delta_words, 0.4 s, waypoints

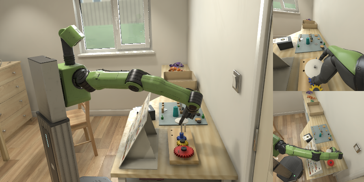R 221 578 1148, -38 90 24, 57 2 82, 41, tips 15 9 125, 15 85 125, 7 45 62, -10 42 56. Base. Camera 737, -2 32 95, 100 6 0

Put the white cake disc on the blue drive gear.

R down 12 cw 2 close 15t501514499i501486499m500500500r500500500 B500500499
